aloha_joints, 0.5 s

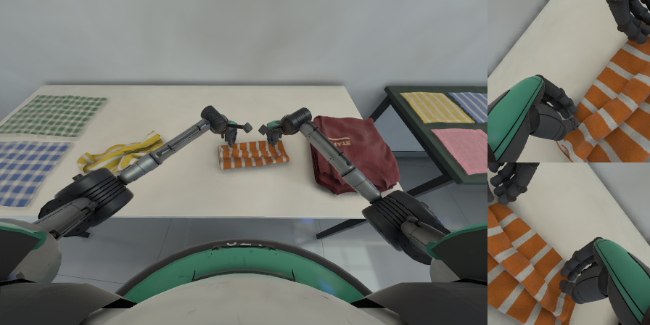R joints 32 24 -38 86 26 -65 17, 545 -122 827, -7 -3 -100, 95 29 -8, 4, tips 14 37 124, 21 56 125, 4 56 125, -13 57 122, -28 59 109. L joints 43 21 -56 81 27 -64 34, 547 53 826, -9 2 -100, -96 25 9, 4, tips 15 -37 124, 21 -56 125, 4 -57 125, -13 -57 122, -28 -59 109. Torso joints 327. Base. Head 0 54. Camera 93 0 1370, 54 0 -84, 0 -100 0
[0.752, 0.370, -0.970, 1.406, 0.466, -1.115, 0.587, 0.04, 0.015, -0.037, 0.124, 0.021, -0.056, 0.125, 0.004, -0.057, 0.125, -0.013, -0.057, 0.122, -0.028, -0.059, 0.109, 0.552, 0.415, -0.661, 1.498, 0.454, -1.132, 0.291, 0.04, 0.014, 0.037, 0.124, 0.021, 0.056, 0.125, 0.004, 0.056, 0.125, -0.013, 0.057, 0.122, -0.028, 0.059, 0.109, 0.327, 0.000, 0.000, 0.000, -0.001, 0.949]

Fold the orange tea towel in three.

[0.730, 0.352, -0.981, 1.351, 0.438, -1.056, 0.588, 0.05, 0.015, -0.038, 0.125, 0.021, -0.057, 0.125, 0.004, -0.057, 0.125, -0.013, -0.057, 0.121, -0.028, -0.059, 0.109, 0.539, 0.397, -0.671, 1.434, 0.440, -1.068, 0.279, 0.05, 0.015, 0.037, 0.124, 0.021, 0.057, 0.126, 0.004, 0.057, 0.126, -0.013, 0.057, 0.122, -0.028, 0.059, 0.109, 0.327, 0.000, 0.000, 0.000, -0.001, 0.949]
